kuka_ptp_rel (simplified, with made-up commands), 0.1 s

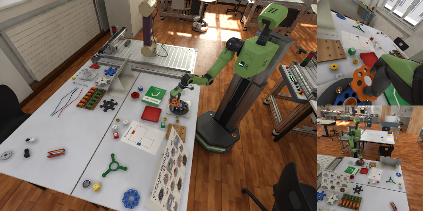R joints 20 6 99 -83 10, 581 -205 840, 0 1 -100, 99 -17 0, 28, tips 15 17 124, 15 76 126, 6 45 63, -10 43 56. Torso joints 687. Base. Camera 1222 477 1789, -39 -55 -74, -84 55 3

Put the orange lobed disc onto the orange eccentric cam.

PTP_REL {A1 0.13, A2 -0.07, A3 -0.29, A4 0.10, A5 -0.05}
GRIP(13.0)
SET_base({forward -9.6, left 0.1, turn_left -1.94})
